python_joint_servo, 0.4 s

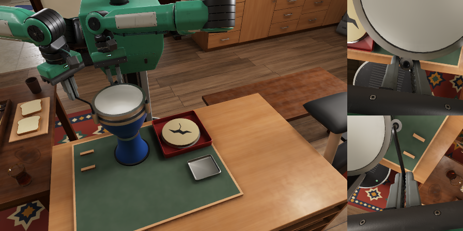R joints 132 44 -111 115 -60 87 20, 480 -176 322, 1 -1 -100, 69 -72 1, 4. L joints 113 6 -87 120 -84 94 -61, 384 -49 269, 34 4 -94, 9 -100 -1, 18. Torso joints 562. Base. Camera 1113 7 753, -72 14 -68, 23 97 -4
right.servo_j([2.298, 0.774, -1.935, 2.005, -1.052, 1.512, 0.357])
right.gripper.move(0.004)
left.servo_j([1.968, 0.106, -1.515, 2.096, -1.474, 1.649, -1.072])
left.gripper.move(0.018)
torso.move(0.562)
base.move(0.000, 0.000, 0.000)

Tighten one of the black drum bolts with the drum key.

right.servo_j([2.319, 0.753, -1.965, 2.024, -1.026, 1.470, 0.506])
right.gripper.move(0.000)
left.servo_j([1.965, 0.106, -1.514, 2.096, -1.480, 1.641, -1.069])
left.gripper.move(0.000)
